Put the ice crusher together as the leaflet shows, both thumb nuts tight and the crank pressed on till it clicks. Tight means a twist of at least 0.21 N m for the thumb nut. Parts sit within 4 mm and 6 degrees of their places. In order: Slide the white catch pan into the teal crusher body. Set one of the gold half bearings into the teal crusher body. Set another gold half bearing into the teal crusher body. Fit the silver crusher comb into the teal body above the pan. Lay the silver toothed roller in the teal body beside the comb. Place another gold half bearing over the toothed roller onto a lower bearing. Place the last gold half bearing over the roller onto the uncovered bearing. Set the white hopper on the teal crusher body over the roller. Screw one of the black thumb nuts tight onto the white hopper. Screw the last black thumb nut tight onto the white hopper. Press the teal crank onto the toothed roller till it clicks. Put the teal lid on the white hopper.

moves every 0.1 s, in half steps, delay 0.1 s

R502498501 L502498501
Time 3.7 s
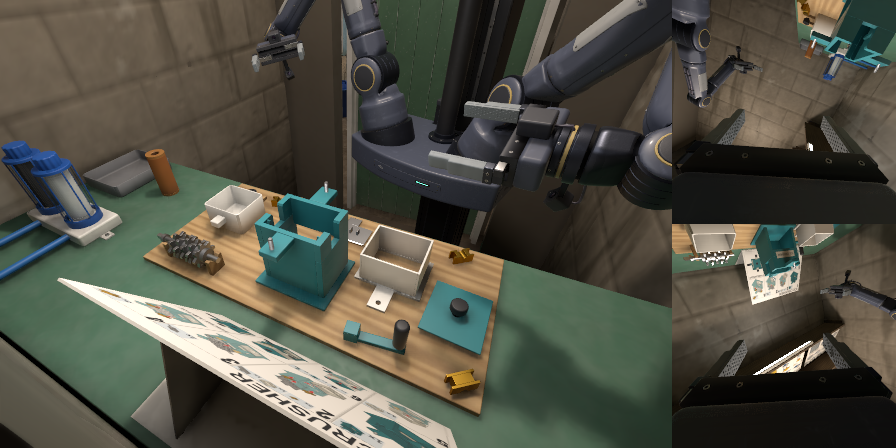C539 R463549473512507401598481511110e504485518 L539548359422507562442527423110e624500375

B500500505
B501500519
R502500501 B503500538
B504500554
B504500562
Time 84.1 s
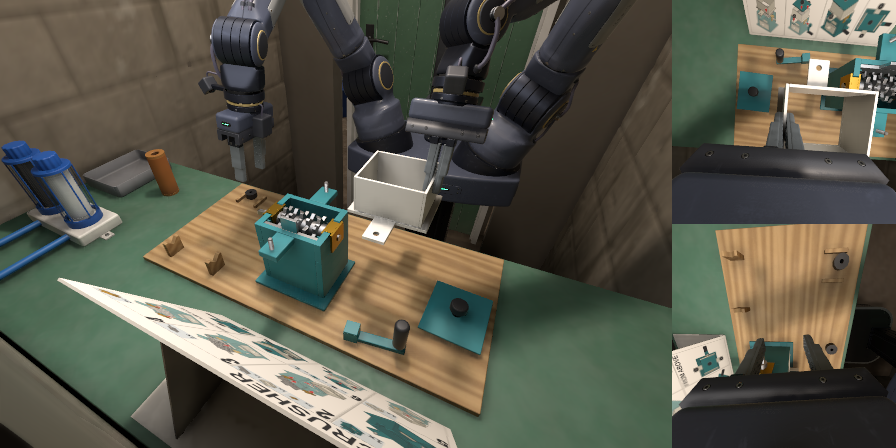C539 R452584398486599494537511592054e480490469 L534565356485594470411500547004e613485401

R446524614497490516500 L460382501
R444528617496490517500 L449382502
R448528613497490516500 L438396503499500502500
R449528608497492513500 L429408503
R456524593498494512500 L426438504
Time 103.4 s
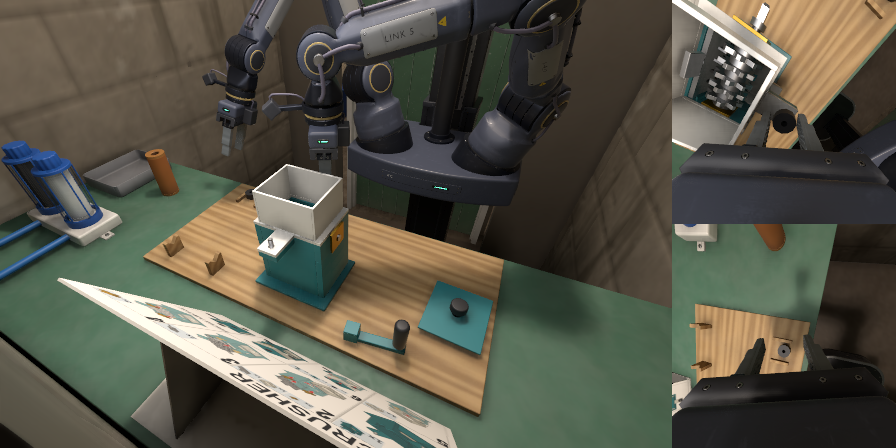C539 R430595442469594487523521595054e489485489 L493585384500600499488501599037e570507384

L503498500500378503500e496486523
L503498500500376503500
L504498501500378500500
L503498500500378500500
L502498501500378503500
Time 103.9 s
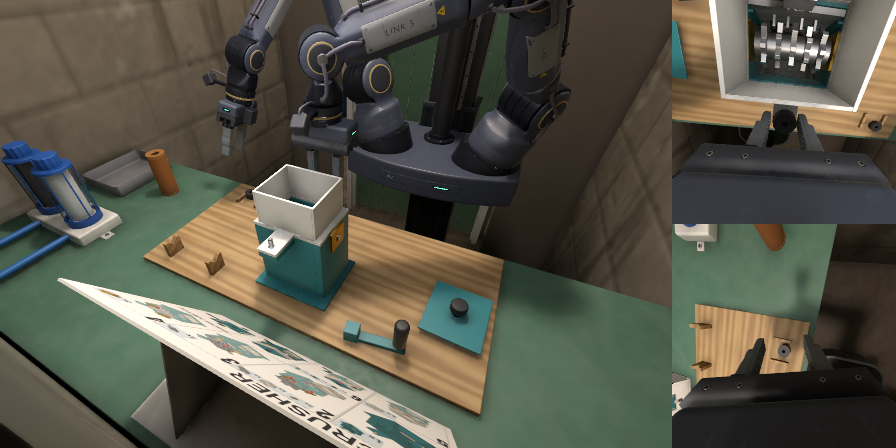C539 R430595442469594487523521595054e489485489 L493585384500600499403500524037e567502393

L502498501500378503500
L504498501500376500500e491490526
L504498501500408500500
L503500500500454500500
L502500501500488500500
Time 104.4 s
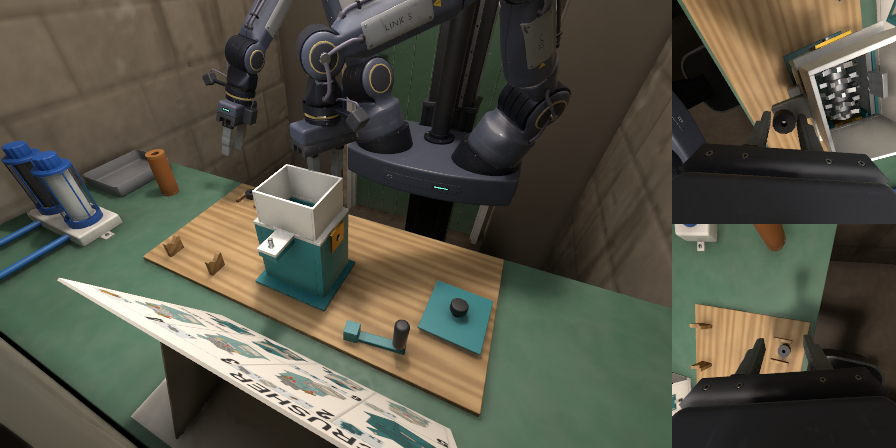C539 R430595442469594487523521595054e489485489 L493585384500600499422500438037e566500399

hold
L503498503499500502490
hold
hold
L503498500
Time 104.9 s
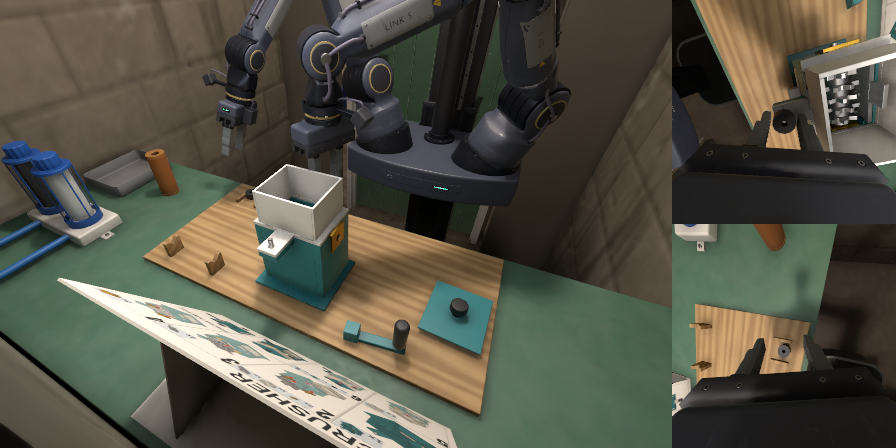C539 R430595442469594487523521595054e489485489 L493585384500600499425499433037e566499399

hold
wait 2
L503498500500532500500
L503498500501580498500
L503498500501614498500
L502498501500622500500
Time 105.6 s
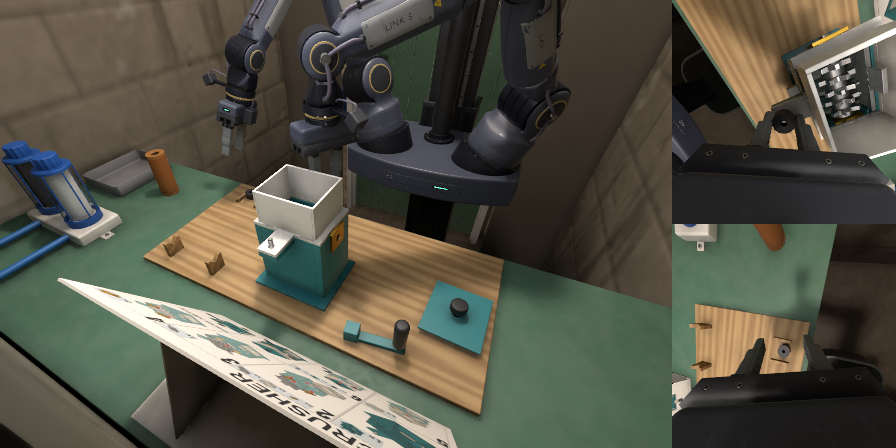C539 R430595443469594487523521595054e489485489 L493585384500600499411499454031e566500397

L502498501500624500500
L502498501498626499500e505520465
L502498501498624499500
L502498501498626499500
L502498501500624500500
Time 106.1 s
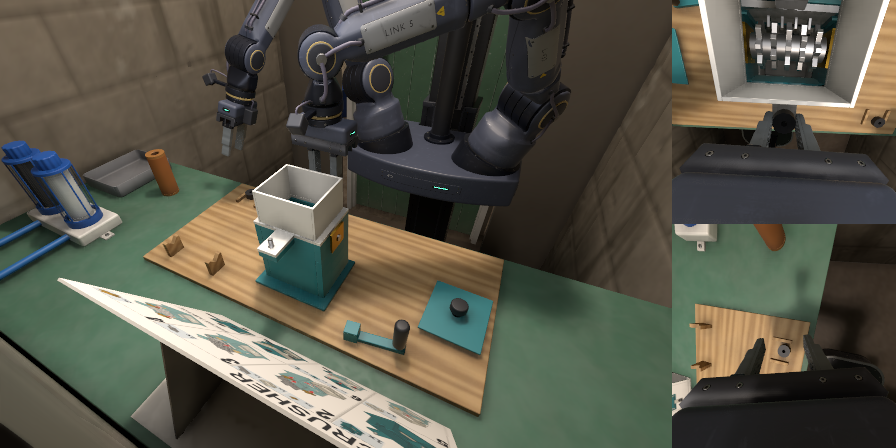C539 R430595442469594487523521595054e489485489 L493585384500600499419500559031e569504389

L503498503501622498500
L503500503498622499500
L503500503498626499500e503524471
L503500503498626499500
L503500503500626500500
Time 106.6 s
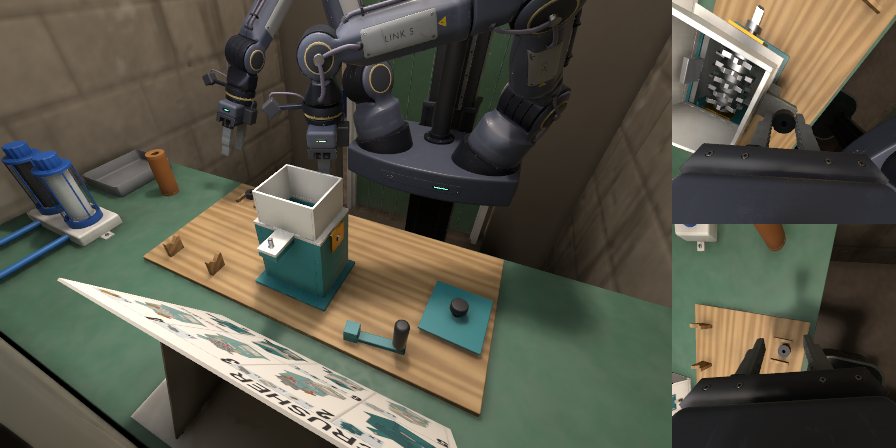C539 R430595442469594487523521595054e489485489 L493585384500600499516501599031e570509382

L503500503500626500500
L503500503498624499500
L503500503498624499500e499528476
L503500503500624500500
L503500503501624498500
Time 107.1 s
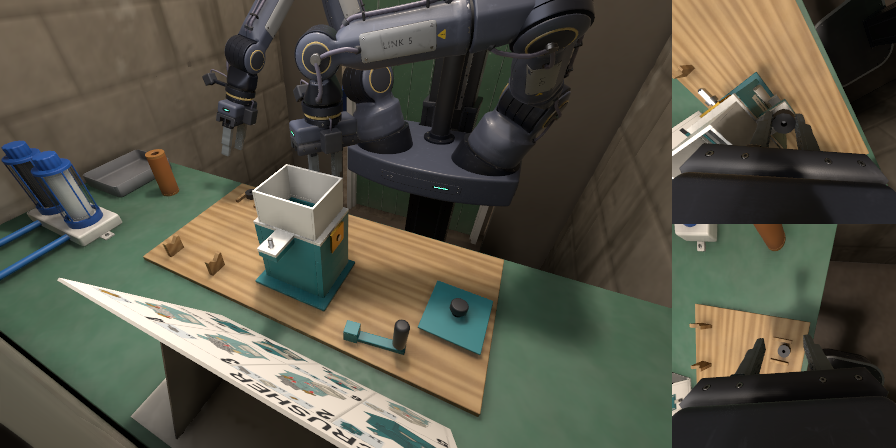C539 R430595442469594487523521595054e489485489 L493585384500600499596500529031e570515376

L503500503501626498500
L504500501500624500500
L504500501500624500500e501528480
L504500501500622500500
L504500501500626500500
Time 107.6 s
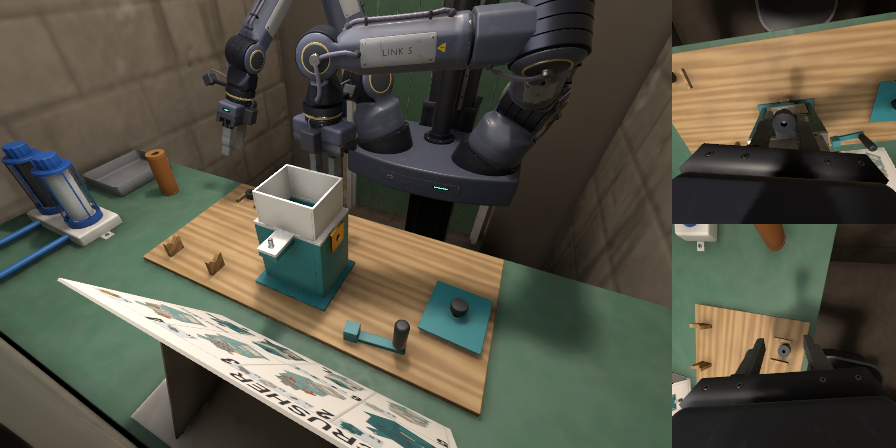C539 R430595443469594487523521595054e489485489 L493585384500600499569500428031e571521372

L504500501498594499500
L504498501498548499500
hold
hold
L504498501500498500510
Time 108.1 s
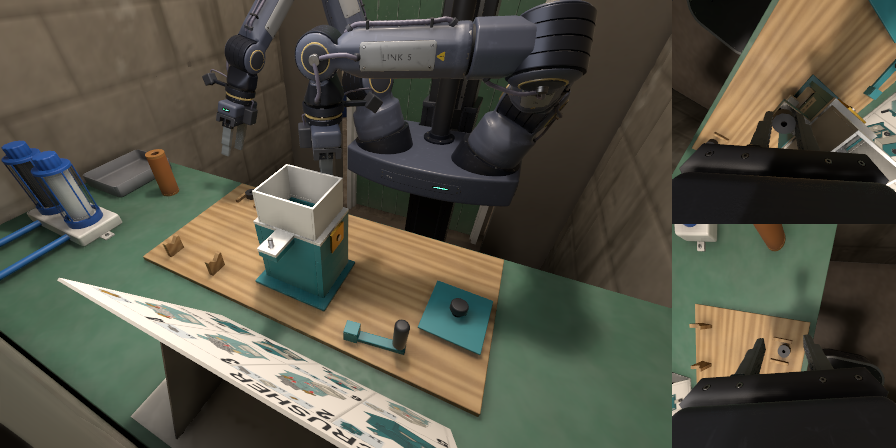C539 R430595443469594487523521595054e489485489 L493585384499600499511499401031e571524370

L504498501501498498506
hold
hold
hold
hold
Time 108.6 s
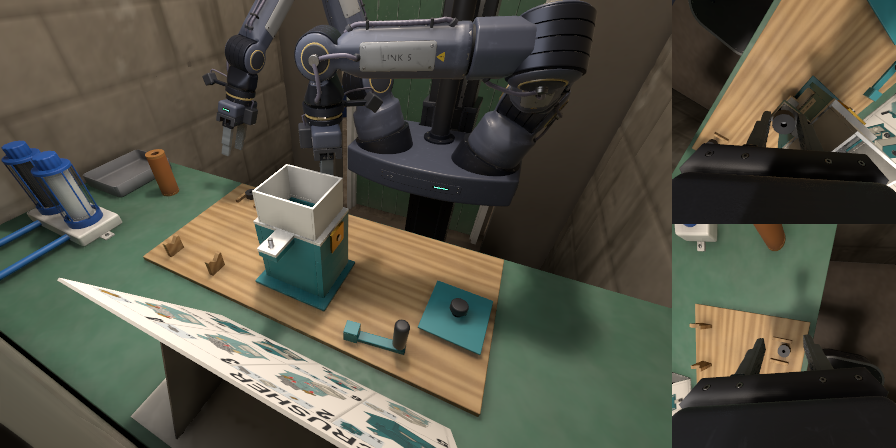C539 R430595442469594487523521595054e489485489 L494585384500600500511500401037e571524370

L502500501
L502500501499470502500e498502499
L502498501499422502500
L502498501500388500500
L502498501500378500500
L503498500500378503500e501478514
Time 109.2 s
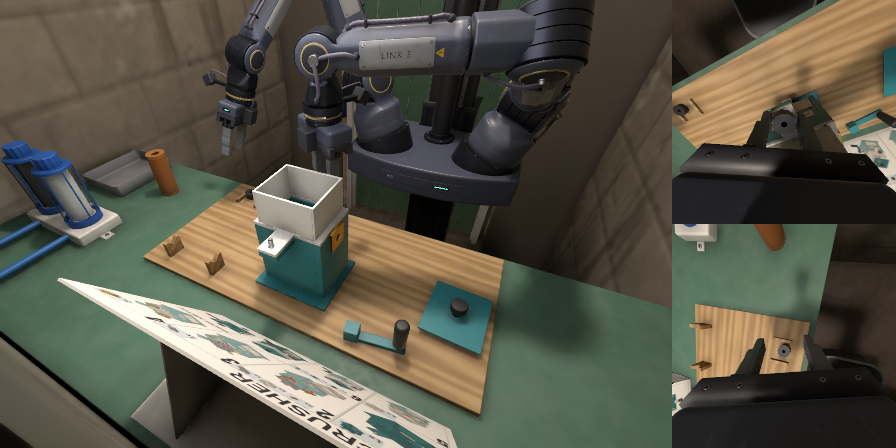C539 R430595442469594487523521595054e489485489 L493585384500600500563500422037e571522371

L503496500500376503500
L503496500500376500500
L502498501500378500500
L502498501500378500500e499480517
L503498500500378503500
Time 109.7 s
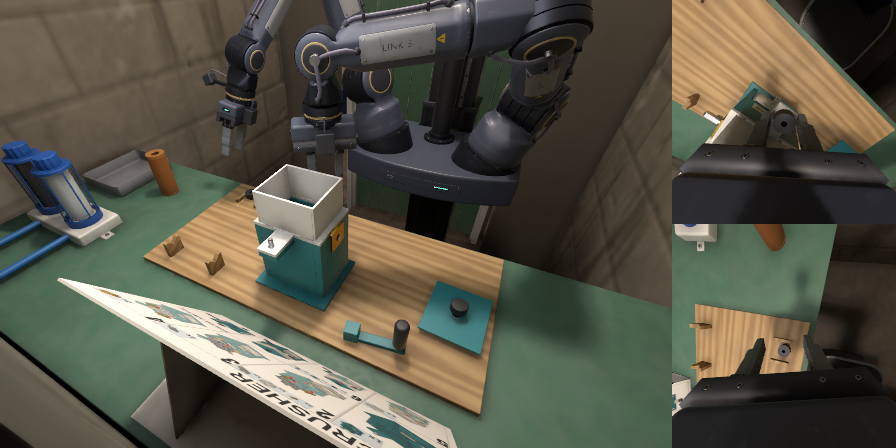C539 R430595443469594487523521595054e489485489 L493585384500600499598500521037e570515376

L503498500500378503500
L504498501500376500500
L503498503500376500500e495484522
L502498501502378501500
L503498500502376501500
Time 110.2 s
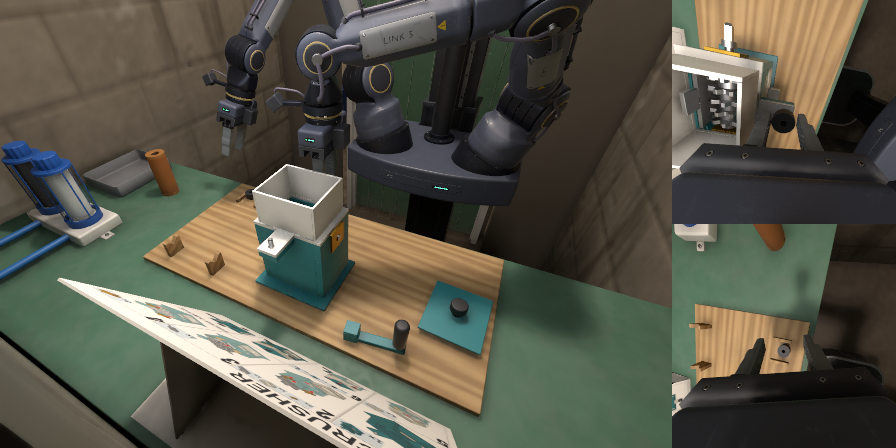C539 R430595443469594487523521595054e489485489 L493585384500600499516501599037e570509382

L503498500500376500500
L503498503500376500500
L503498503500376503500
L503498500500376503500e495484522
L503498500500378500500
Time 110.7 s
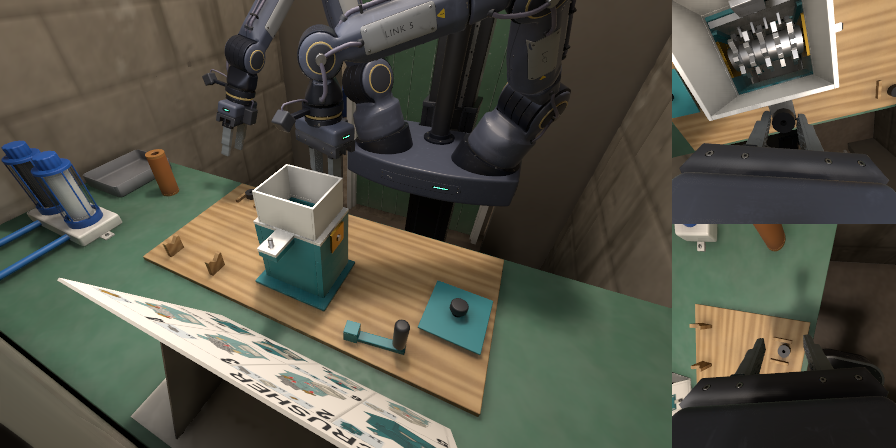C539 R430595443469594487523521595054e489485489 L493585384499600499419500558037e569504389

L503498500500378500500
L503498503502378501500
L503498503500376503500
L503500500499378502500
L502500501500406500500
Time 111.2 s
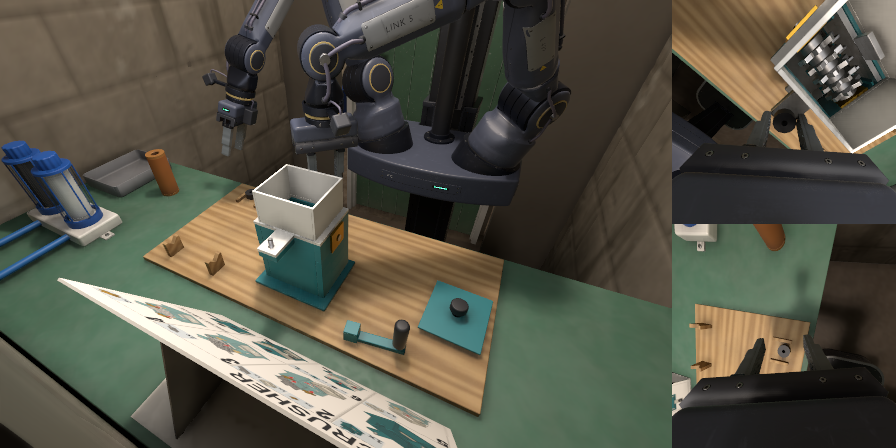C539 R430595442469594487523521595054e489485489 L493585384499600499406499465037e567501396

L503498500500454500500
hold
hold
L503498503500502500490
hold
hold
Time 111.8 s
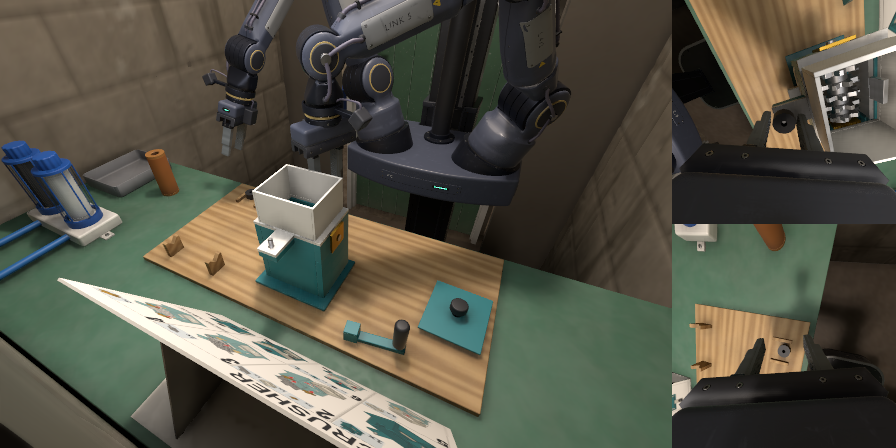C539 R430595442469594487523521595054e489485489 L493585384500600499422500437037e566500399

hold
hold
hold
hold
L502500501500530500500e503506484
L502500501500576500500
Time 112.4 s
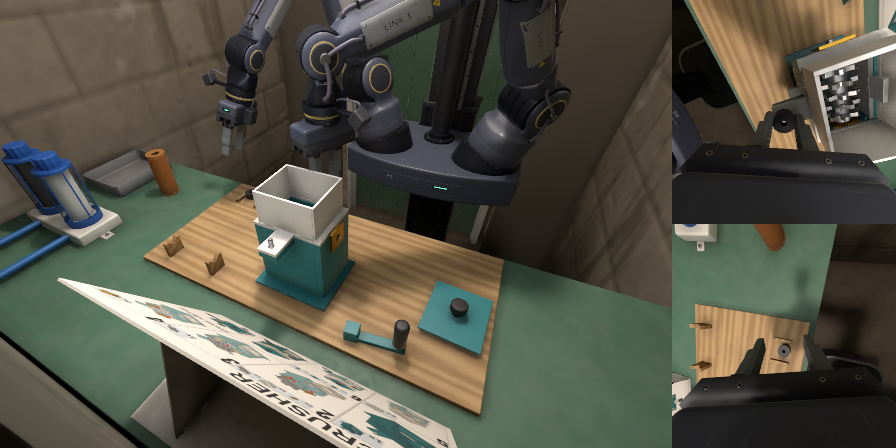C539 R430595442469594487523521595054e489485489 L493585384500600499421499439030e566500398

L502500501500610500500
L502500501500620500500
L502500501500624500500
L502500501501624498500
L502500501500622497500e504522467
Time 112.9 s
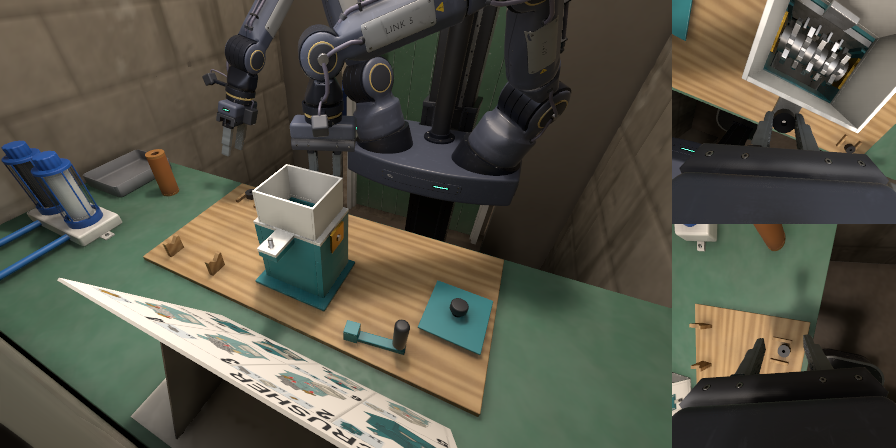C539 R430595442469594487523521595054e489485489 L493585384499600499402500522029e568502392

L502500501498622499500
L502500501500620500500
L500500503500624500500
L500500503500620500500
L502500504500620500500e503524471
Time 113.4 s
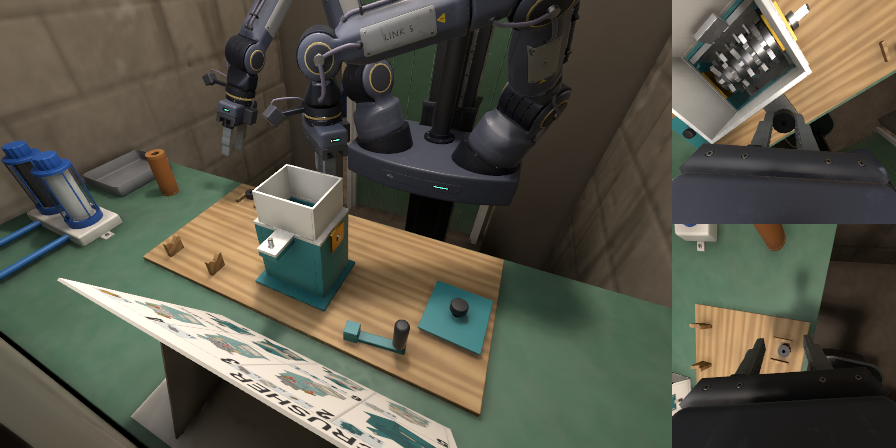C539 R430595442469594487523521595054e489485489 L493585384500600499475501597029e569507385

L502500504500622500500
L502500504500624500500
L502500504500624500500
L502500504500622500500
L502500504500624500500e501528477
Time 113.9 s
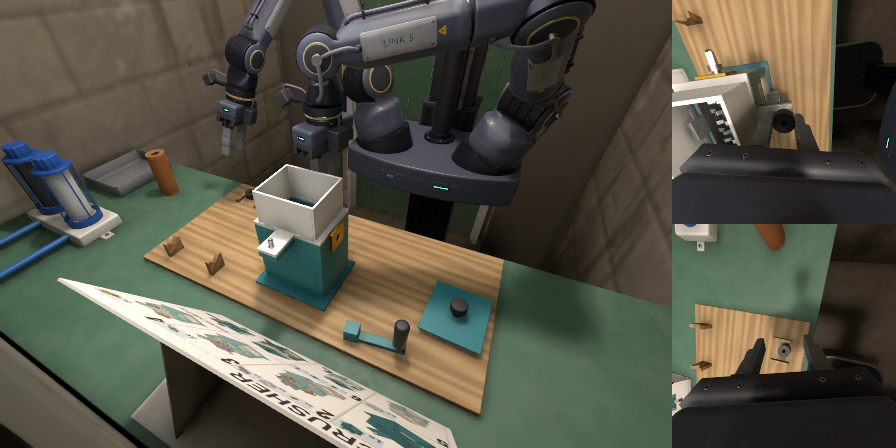C539 R430595442469594487523521595054e489485489 L493585384500600499573501568029e570512378

L502500504498622499500
L503500503498624499500
L503500503501622498500
L503500503501624498500e500530479
L503500503500622500500
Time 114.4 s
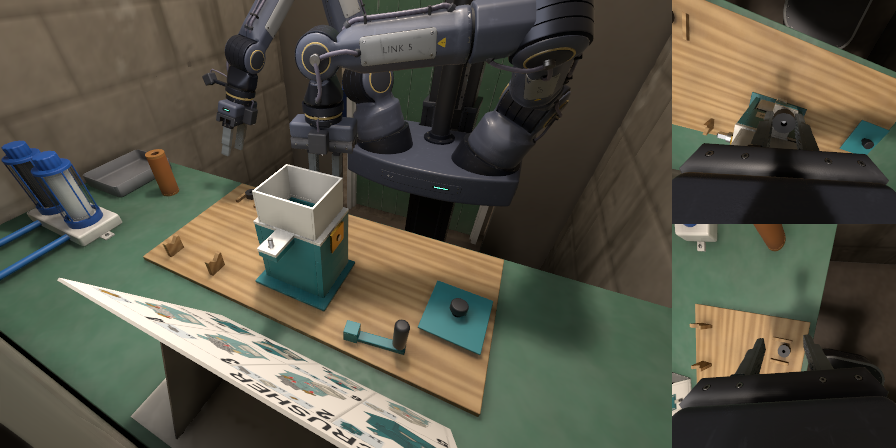C539 R430595442469594487523521595054e489485489 L493585384500600499590500456029e571520373

L503500503500622500500
L503500503500620500500
L503500503500592500500e497522487
L503500503500546500500
L503500503500512500500
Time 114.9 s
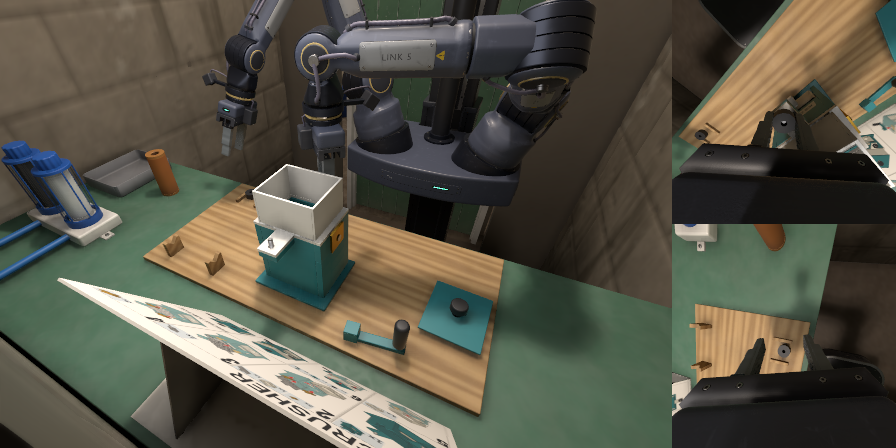C539 R430595442469594487523521595054e489485489 L493585384499600499520500402029e571524370

hold
L503500503500500500508
hold
hold
hold
hold
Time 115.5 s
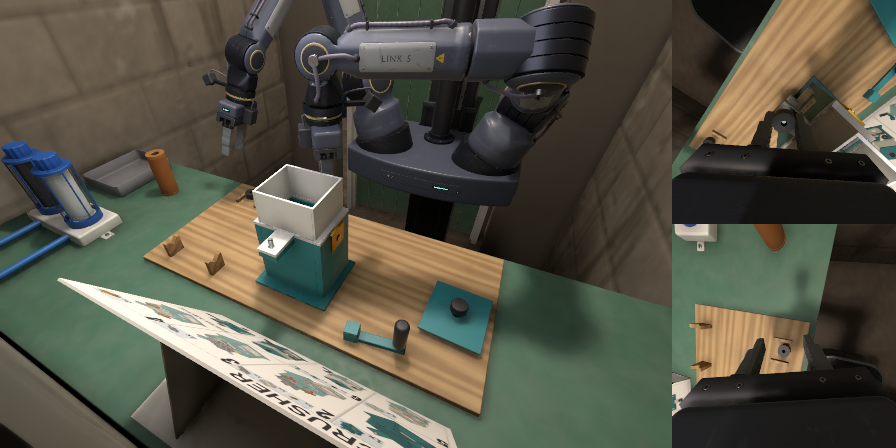C539 R430595442469594487523521595054e489485489 L493585384499600499514500401032e571525369

hold
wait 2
L503498500500498500500
L503498500500468500500
L503498500500422500500
L503498503500390500500
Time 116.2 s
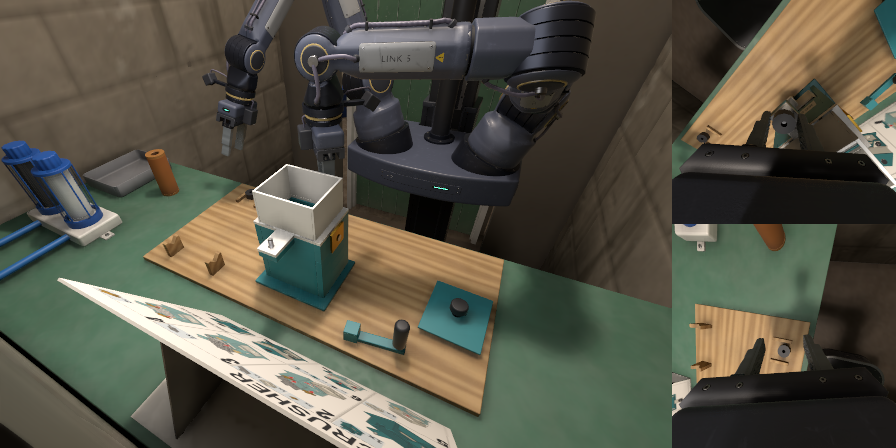C539 R430595442469594487523521595054e489485489 L493586384500600499529500404037e571524370

L502498501499378502500e500480513
L502498501499380502500
L502498501502378501500
L503498500502376501500
L503498500500378500500e500480516
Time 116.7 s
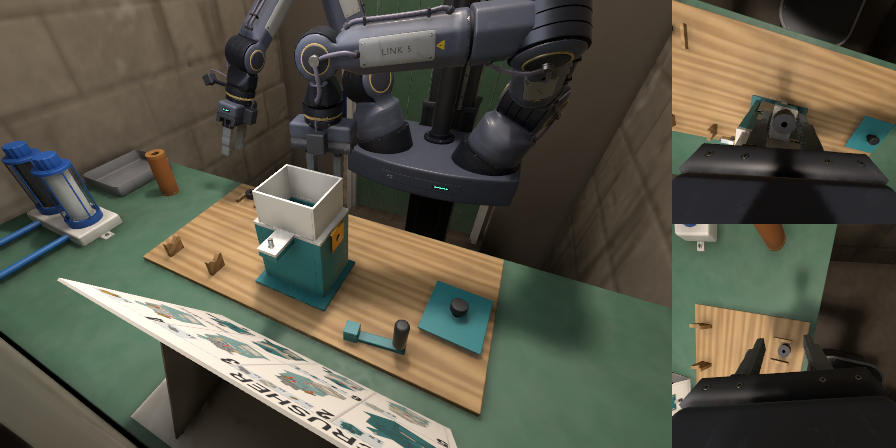C539 R430595442469594487523521595054e489485489 L493586384500600500598500481037e571518373

L504498501500378500500
L503498500499378502500
L503498503499376502500
L503498503502376501500e496482520
L502498501502376501500
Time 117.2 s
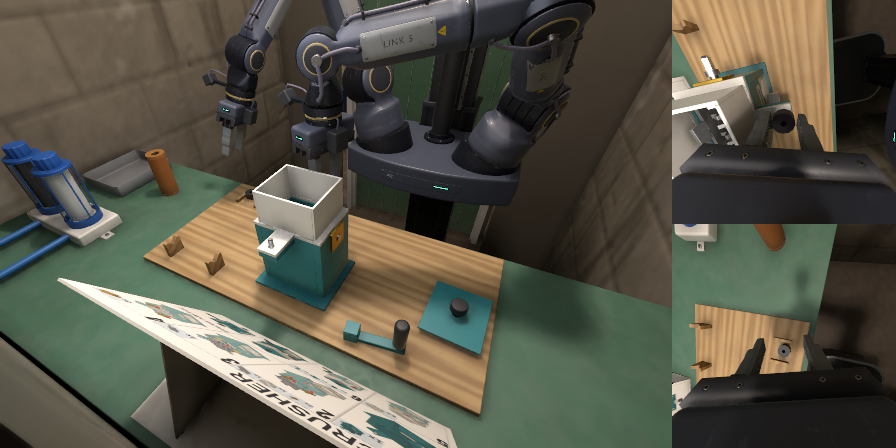C539 R430595443469594487523521595054e489485489 L493585384500600499563501578037e570512379

L503498500502376501500
L502498501500378500500
L504498501500380500500
L503498500499378502500e495484522
L503498500499378502500
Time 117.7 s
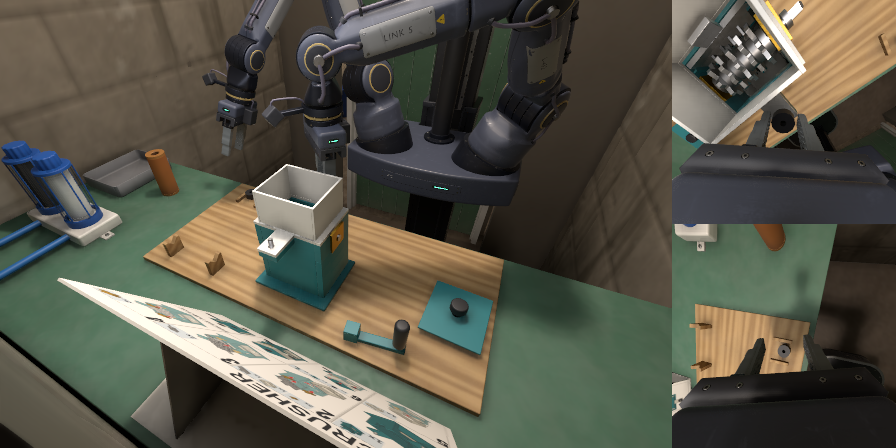C539 R430595443469594487523521595054e489485489 L493585384500600499459501591037e569507385

L502500501502378501500
L502498501502378501500
L504498501500378503500
L504498501499378502500
L504498501500378500500
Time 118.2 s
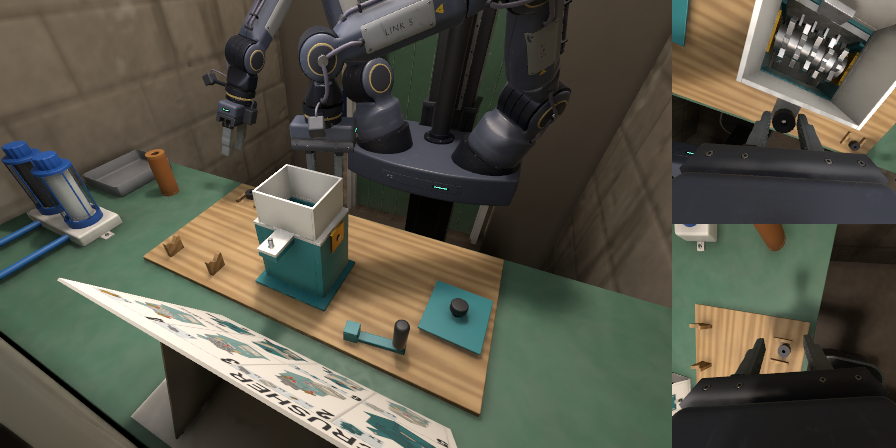C539 R430595443469594487523521595054e489485489 L494586384500600499400500495037e567501394

L502498501502378501500e489492525
L502498501502410501500
L503498500500456500500
hold
hold
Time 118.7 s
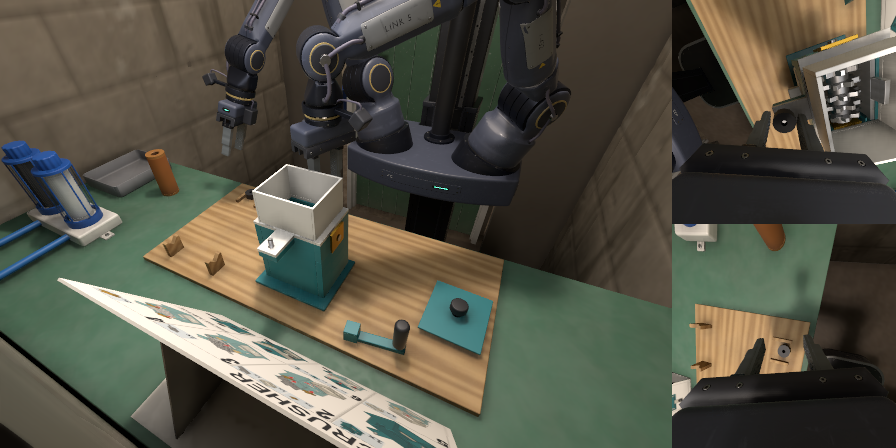C539 R430595442469594487523521595054e489485489 L493585384500600500423500436037e566500398

L504500501499502502490
hold
L502498501500500500500
hold
hold
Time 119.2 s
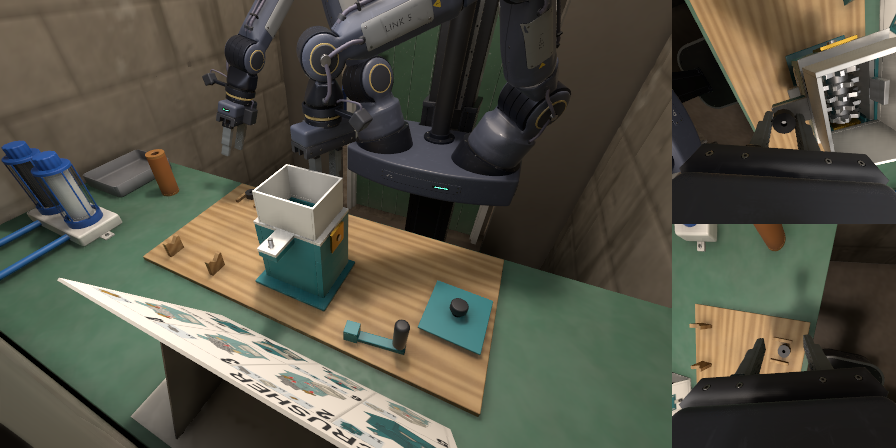C539 R430595442469594487523521595054e489485489 L493586384500600499423499436031e566500398

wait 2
L503498503500530500500
L503498503500578500500
L503498503500610500500
L503498503501622498500
L503498503501622498500
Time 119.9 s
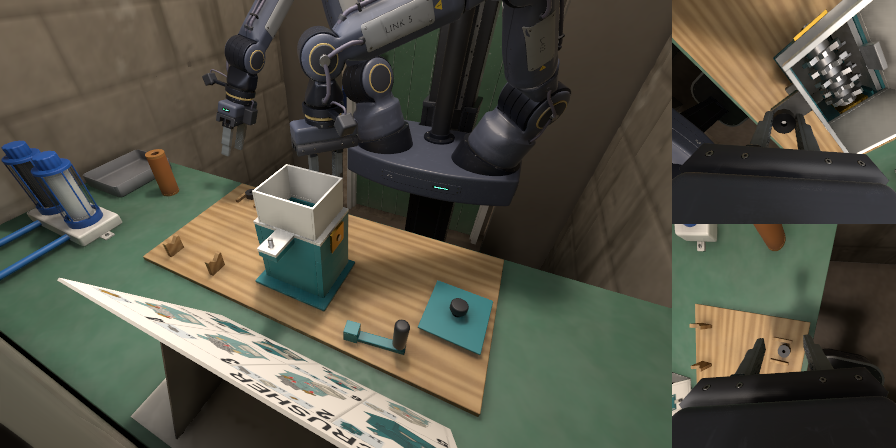C539 R430595442469594487523521595054e489485489 L493586384499600499403499477031e567501395

L504498501498622499500e507520464
L504498501498622499500
L504498501501620498500
L504498501500620497500
L504498501498622499500
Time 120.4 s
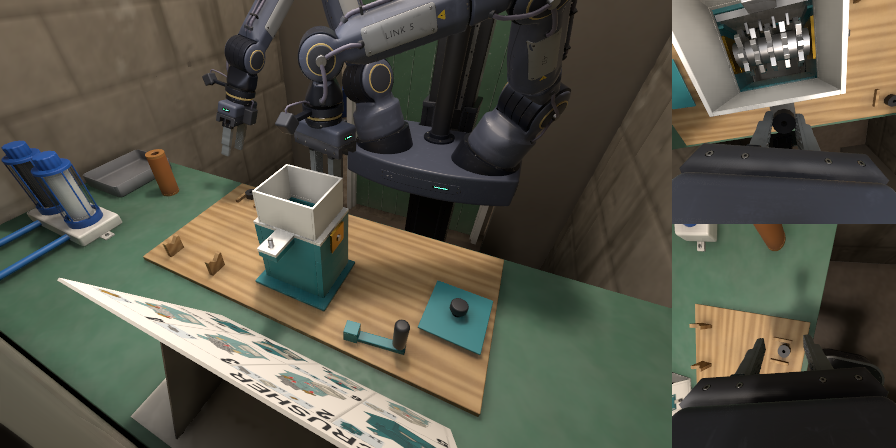C539 R430595442469594487523521595054e489485489 L493586384499600499435500576031e569505387

L503498500500622500500
L502498501498622499500e502526470
L502498501498624499500
L502498501500622500500
L502498501500622500500
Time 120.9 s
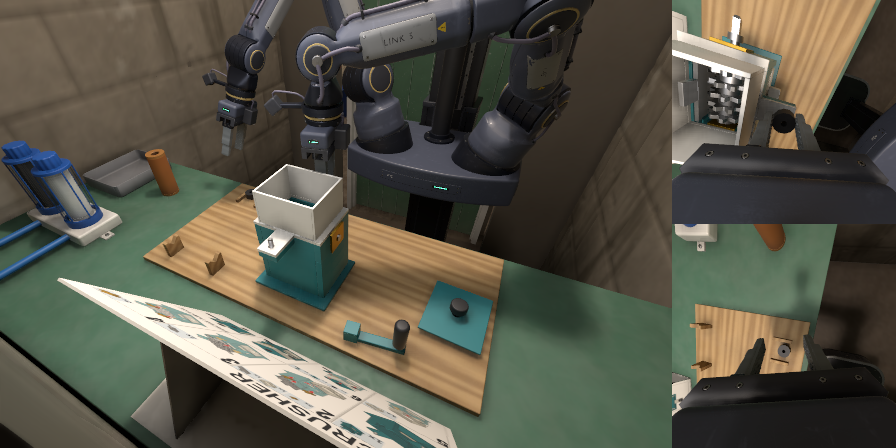C539 R430595442469594487523521595054e489485489 L493586384500600499538501593031e570511380

L502498501500620500500
L502498501498622499500
L502498501498622499500e500528479
L502498501500624500500
L502498501501620498500
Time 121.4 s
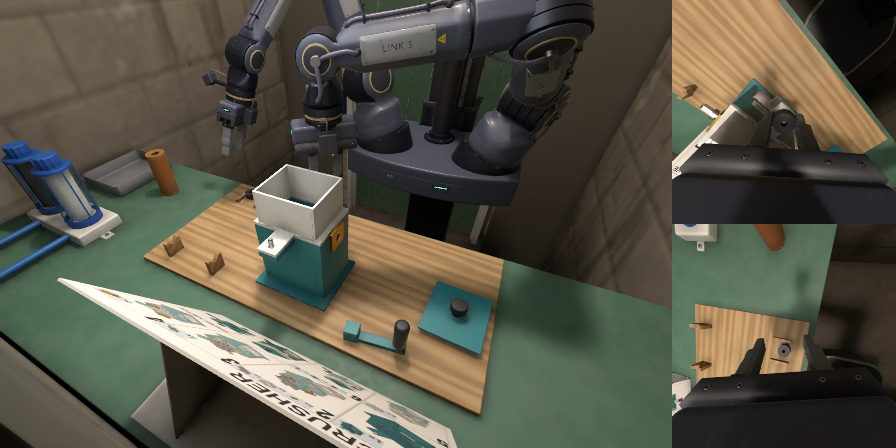C539 R430595443469594487523521595054e489485489 L493586384500600499600500509031e571516375

L502498501500622500500
L503498503500624500500
L503498503500624500500e498528483
L503498503500620500500
L503498503500590500500
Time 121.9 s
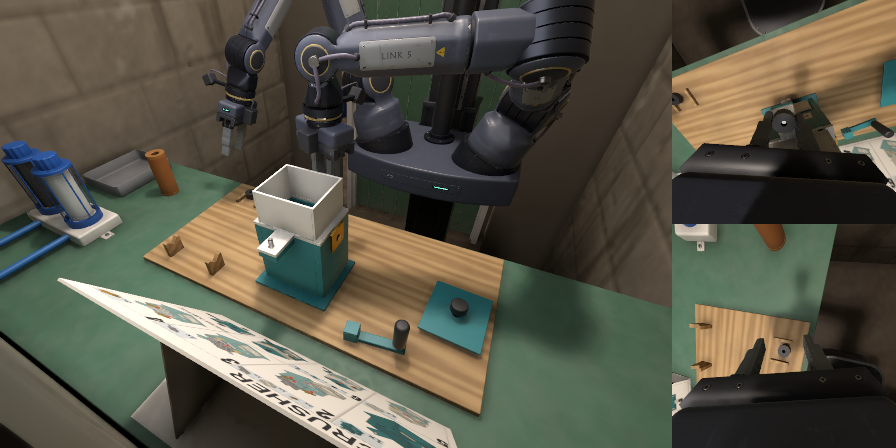C539 R430595442469594487523521595054e489485489 L493586384500600500554500416031e571522371

L503498503500546500500
hold
hold
L503498503500500500510
L503498503500500500506
hold
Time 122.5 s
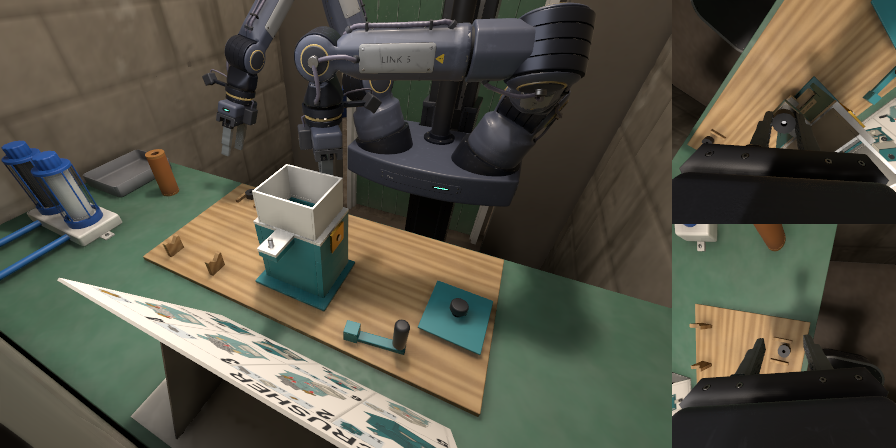C539 R430595442469594487523521595054e489485489 L493586384500600500516500401031e571525369

hold
hold
hold
hold
L503500500500470500500
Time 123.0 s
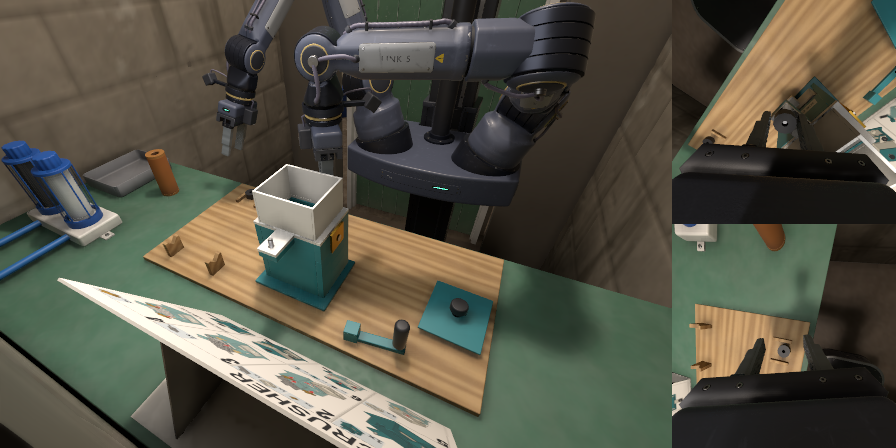C539 R430595443469594487523521595054e489485489 L493586384500600500516500401037e570525369

L502500501500424500500e498490506
L502498501500392500500
L503498500499382502500
L503498500499378502500e501478514
L502498501500380500500
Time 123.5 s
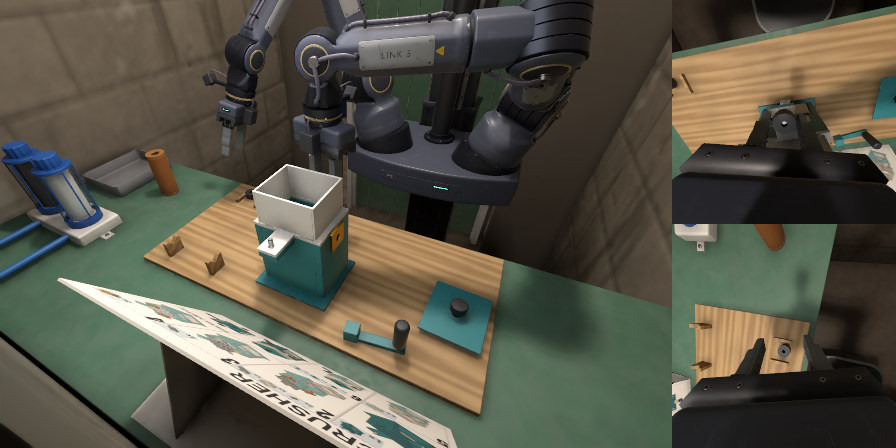C539 R430595442469594487523521595054e489485489 L493586384500600499580500440037e570521372

L503498500502380501500
L503496500500378503500
L503498503500382500500e499482517
L502498501500382500500
L502500501500378500500
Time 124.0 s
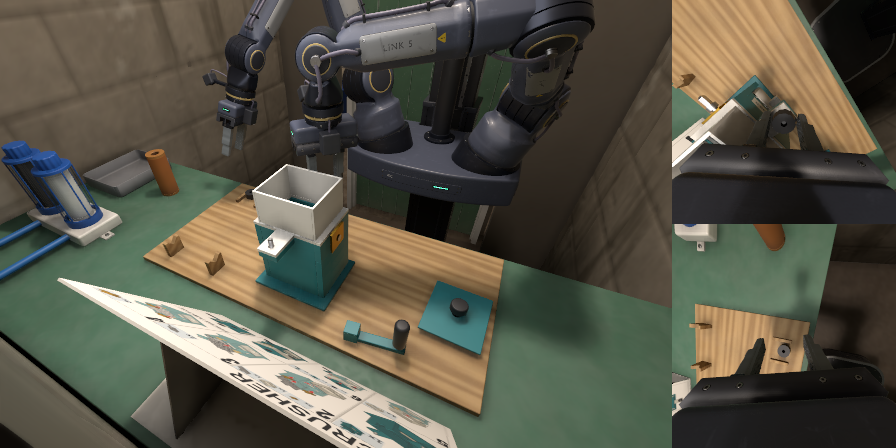C539 R430595443469594487523521595054e489485489 L493586384500600499586500551037e570514377

L503498500499380502500
L503498500500382503500
L503498500502378501500e497482519
L504498501502380501500
L503498503500380500500
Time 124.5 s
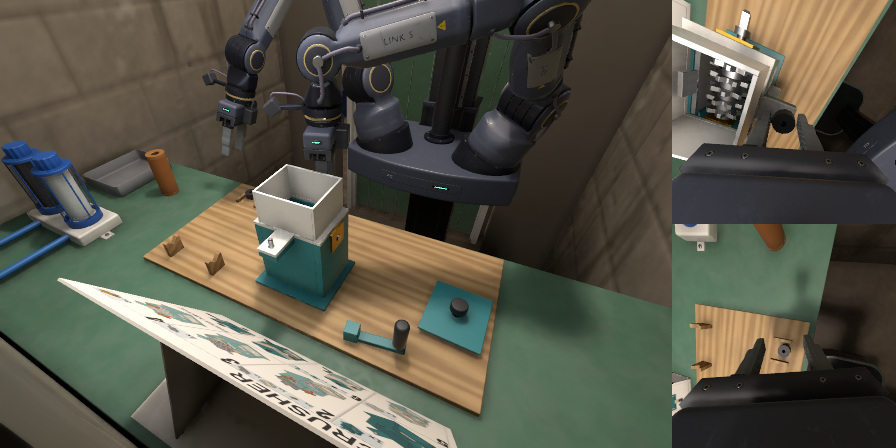C539 R430595442469594487523521595054e489485489 L493586384500600500506501600037e570509382

L503498503500380500500
L502498501500382500500e495488522
L503498500500378503500
L503498500500382503500
L503496500500382500500
